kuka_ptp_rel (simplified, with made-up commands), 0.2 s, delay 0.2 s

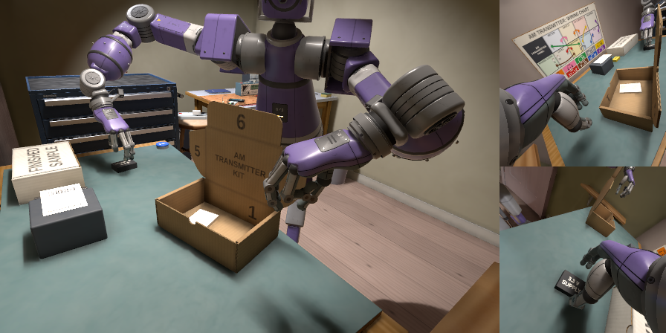R joints 46 107 -57 104 149 -47 -100, 317 -430 69, 0 0 -100, 41 91 0, 71, tips 15 3 125, 23 89 125, 6 89 125, -10 40 66. L joints 86 30 -29 69 86 -87 -38, 604 147 186, -7 -24 -97, -44 88 -18, 26, tips 15 -27 124, 24 -67 125, 6 -68 125, -10 -40 66. Torso joints 420. Base. Camera 1002 198 419, -87 -27 -41, -31 95 5

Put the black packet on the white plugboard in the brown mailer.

R: PTP_REL {A1 -0.27, A2 -1.64, A3 -0.79, A4 -1.25, A5 -0.30, A6 0.61, A7 -0.93}
R: GRIP(56.7)
R: SET_thumb({thumb_x 0.1, thumb_y 1.7, thumb_z 0.0})
R: SET_index({index_x 0.0, index_y -2.7, index_z 0.0})
R: SET_middle({middle_x 0.0, middle_y -3.1, middle_z 0.0})
